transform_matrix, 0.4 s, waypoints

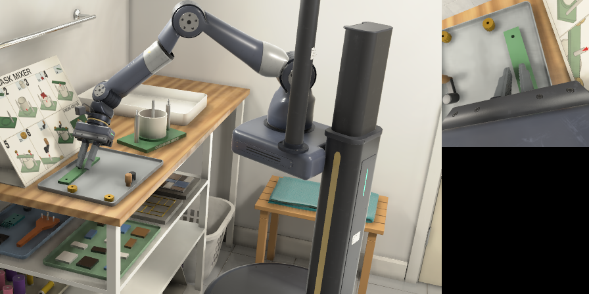R 400 544 27, -25 59 -77, 92 39 1, 17. Base. Camera -926 1540 769, 59 -72 -38, -76 -65 7
matrix: -0.307 0.920 -0.245 0.400 0.702 0.393 0.594 0.544 0.643 0.010 -0.766 0.027; gripper: 0.017
base: 0.000 0.000 0.000

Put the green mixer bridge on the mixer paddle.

matrix: -0.314 0.916 -0.250 0.410 0.699 0.401 0.592 0.554 0.643 0.011 -0.766 0.037; gripper: 0.045
